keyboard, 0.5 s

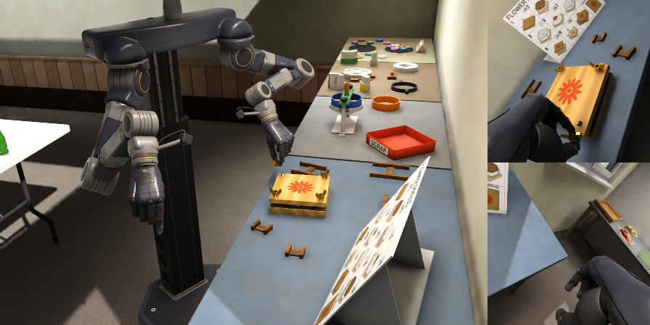R -227 610 954, 0 100 1, 18 1 -98, 17, tips 14 25 124, 15 70 126, 7 44 74, -10 40 66, -22 39 60. L 84 710 1468, 1 100 0, -60 1 80, 3, tips 16 -34 124, 17 -60 126, 6 -45 63, -10 -42 56, -22 -42 51. Base. Camera 1658, -2 44 90, 100 5 0

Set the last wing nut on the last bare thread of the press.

L> f2 x3
